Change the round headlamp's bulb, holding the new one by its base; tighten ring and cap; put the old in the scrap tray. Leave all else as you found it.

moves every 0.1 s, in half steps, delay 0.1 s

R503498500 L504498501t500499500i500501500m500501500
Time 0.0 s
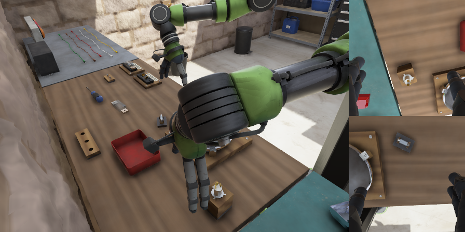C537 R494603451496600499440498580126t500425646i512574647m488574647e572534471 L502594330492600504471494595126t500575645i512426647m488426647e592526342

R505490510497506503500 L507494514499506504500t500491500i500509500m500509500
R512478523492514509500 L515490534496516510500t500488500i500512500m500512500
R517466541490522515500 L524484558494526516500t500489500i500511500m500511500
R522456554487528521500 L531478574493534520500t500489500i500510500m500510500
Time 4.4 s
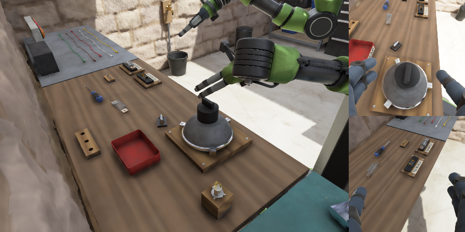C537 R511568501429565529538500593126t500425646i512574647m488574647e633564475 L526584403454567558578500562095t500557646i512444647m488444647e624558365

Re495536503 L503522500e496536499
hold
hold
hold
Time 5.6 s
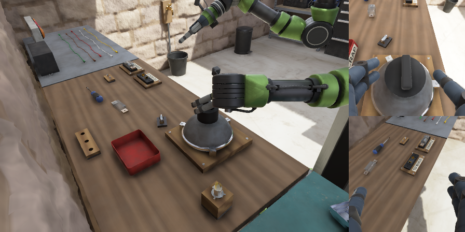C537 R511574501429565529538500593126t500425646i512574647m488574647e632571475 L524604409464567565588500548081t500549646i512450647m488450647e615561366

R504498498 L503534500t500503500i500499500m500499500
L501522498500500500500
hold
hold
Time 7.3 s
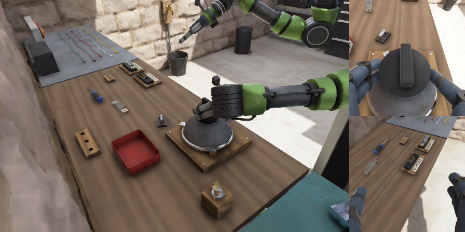C537 R511574501429565529538500593126t500425646i512574647m488574647e632571475 L524610409465567565588500548069t500541646i512454647m488454647e614561366

L504498501500468500500t500480495i500518498m500518498
L506498502502456501500t500467490i500528496m500528496
L506498502502452501500t500464489i500529495m500529495
L506496502502450501500t500464488i500531494m500531494
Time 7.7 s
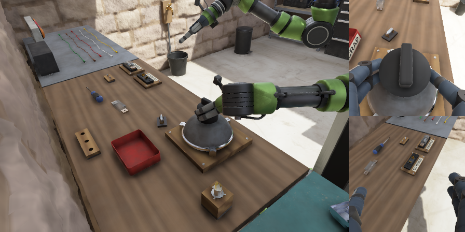C537 R511574501429565529538500593126t500425646i512574647m488574647e632571475 L524610409454567558578500562065t500538645i512456647m488456647e621564366

L504496501500448500500
L504496501500448500500
L504496501502450501500
L504496501502450501500
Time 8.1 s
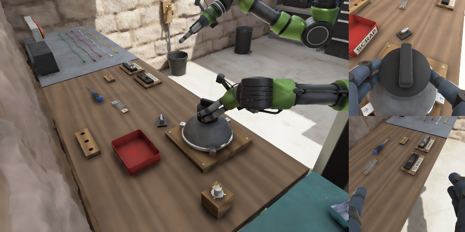C537 R511574501429565529538500593126t500425646i512574647m488574647e632571475 L525610410439568542557500582064t500538645i512457647m488457647e634568368

L504498501502450501500
L504498501502450501500
L504496501502450501500
L504498501502450501500
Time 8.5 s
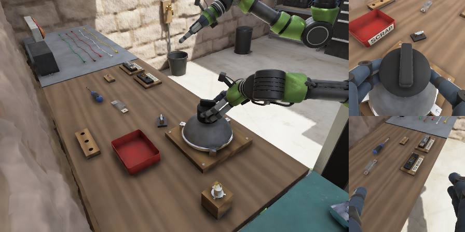C537 R511574501429565529538500593126t500425646i512574647m488574647e632571475 L525610410429567523531500595064t500538645i512457647m488457647e643570369

L504498501500450500500
L504498498500450500500
L504498498500450500500
L504498498500450503500
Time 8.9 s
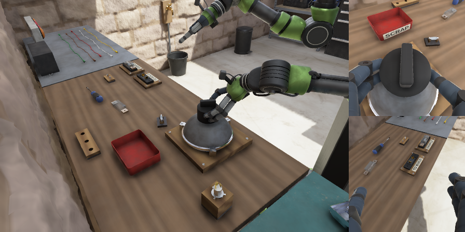C537 R511574501429565529538500593126t500425646i512574647m488574647e632571475 L524610410426567501502500600064t500539645i512457647m488458647e649571369

L504498501500450503500
L504498501500450503500
L504498501500450500500
L503498500500450500500
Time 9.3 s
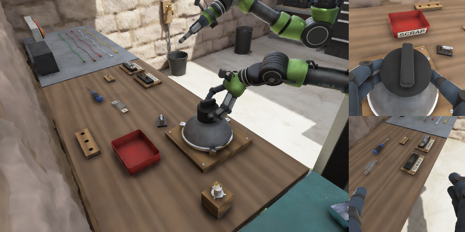C537 R511574501429565529538500593126t500425646i512574647m488574647e632571475 L524610411428567480473500596064t500540645i512458647m488458647e649571370

L503498500500450500500
L503498500500450500500
L503498500500450500500
L504498498500450500500
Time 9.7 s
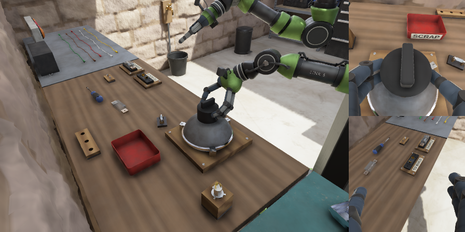C537 R511574501429565529538500593126t500425646i512574647m488574647e632571475 L524610411437567460447500585064t500540645i512458647m488458647e644570374

L504498498499452502500
L505496497499464502500
hold
Li500528494m500528495
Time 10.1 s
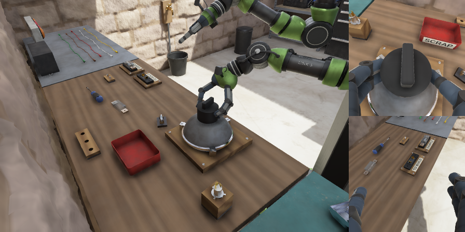C537 R511574501429565529538500593126t500425646i512574647m488574647e632571475 L524610411448567446428500569064t500540645i512458647m488458647e638568380

hold
hold
L504498498500500500500
hold
hold
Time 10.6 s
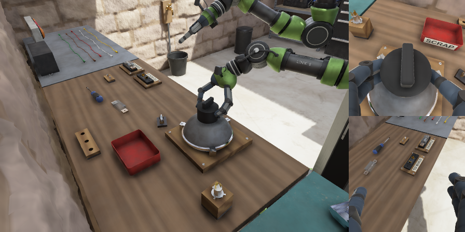C537 R511574501429565529538500593126t500425646i512574647m488574647e633571475 L524610411449567446427500568064t500539645i512458647m488458647e637568381

hold
L503498500
hold
hold
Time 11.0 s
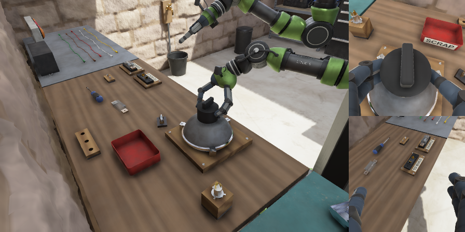C537 R511574501429565529538500593126t500425646i512574647m488574647e632571475 L523610411449567446427500568064t500539645i512458647m488458647e636568381

L504498498
L503498500
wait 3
L505498497t500470492i500524496m500523496
L508498494t500488498i500509499m500509499
Lt500501500i500499500m500499500
Lt500502500i500498500m500498500
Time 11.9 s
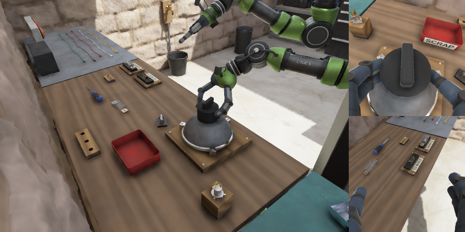C537 R511574501429565529538500593126t500425646i512574647m488574647e632571475 L524610411449567446427500568065t500540645i512458647m488458647e637568381

L508498497500506500500t500502500i500496500m500497500
L507498495500514500500t500502500i500496500m500496500
L508500494500528500500t500509500i500494500m500493500
L505500494500538500500t500509501i500496500m500496500
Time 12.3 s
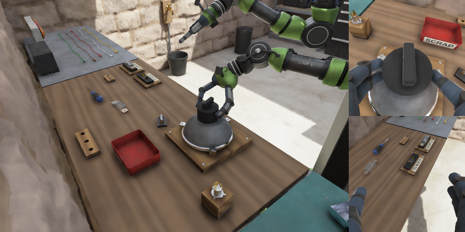C537 R511574501429565529538500593126t500425646i512574647m488574647e632571475 L524609411448567448429500570072t500544645i512454647m488455647e638568380

L507500495500544500500
L505498494499544502500t500501501
L505498494499546502500t500499500
L505498494500546500500
